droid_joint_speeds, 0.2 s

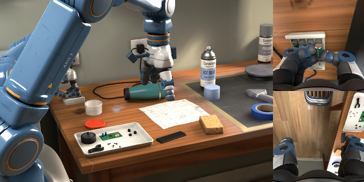R joints -28 33 5 90 -21 70 -48, 447 19 295, 0 0 -100, 0 100 0, 115, tips 0 -72 116, 15 70 117, -15 70 117. L joints 68 65 19 26 -25 71 -59, 323 749 36, 7 0 -100, -100 0 -7, 6, tips 0 15 105, 16 -14 108, -15 -13 109. Torso joints 133. Camera 5 -1050 712, 31 88 -35, 94 -34 -3

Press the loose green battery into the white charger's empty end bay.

[0.00, 0.00, 0.00, 0.00, 0.00, 0.00, 0.00, 0.00, 0.000, 0.000, 0.000, 0.000, 0.000, 0.000, 0.000, 0.000, 0.000, 0.00, -0.01, 0.00, 0.02, 0.00, -0.01, 0.00, 0.94, 0.000, 0.016, 0.003, 0.000, -0.019, 0.005, 0.000, -0.018, 0.010, 0.000]
